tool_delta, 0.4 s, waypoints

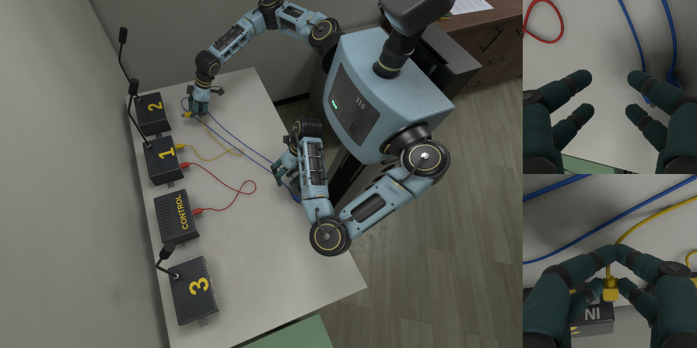R -242 842 729, -33 92 -23, 36 -10 -93, 0, tips 19 1 128, 19 9 131, -19 13 130, -19 -12 131. L 107 812 417, -21 95 -23, 93 26 24, 31, tips 18 23 131, 19 -24 131, -19 -24 131, -19 24 131. Base. Camera 903, 3 88 47, 100 -3 0

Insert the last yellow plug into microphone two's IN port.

R491466533511499496500t500535465i500450438m500450443r500551440 L455585521458483445500t500500500i500499500m500501500r500500500 B500500500
